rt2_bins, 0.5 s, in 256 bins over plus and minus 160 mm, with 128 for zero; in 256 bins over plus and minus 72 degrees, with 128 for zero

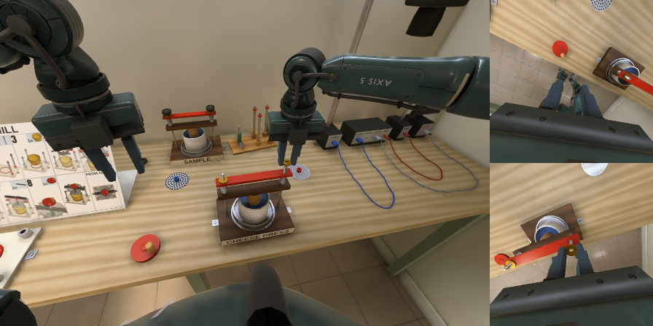R 478 -67 235, 0 0 -100, 13 -99 0, 21. L 334 235 315, 0 0 -100, 50 -87 0, 35. Base. Head 5 42. Camera 113 7 547, 74 6 -67, 9 -100 0

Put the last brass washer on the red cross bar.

0 130 128 120 129 127 128 212 128 128 128 128 128 128 173 128 128 128 128 128
